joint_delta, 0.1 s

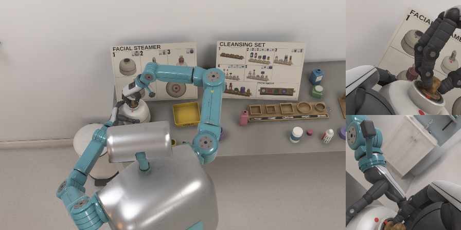R joints 105 47 -98 94 103 -49 -17, 561 -159 147, 0 0 -100, 50 86 0, 9, tips 15 34 123, 22 59 125, 4 59 124. L joints 55 11 -65 79 43 -18 79, 562 -147 81, -8 -94 -34, -100 9 -1, 96, tips 16 19 119, 22 -114 119, 5 -116 121. Torso joints 248. Base. Camera -472 162 1604, 49 -25 -83, -52 -85 -5

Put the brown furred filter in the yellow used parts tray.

R513501510500508482504491t503522491i498485494m500494497 L499498499497500499500500t498468506i498516505m500518503 B500500500
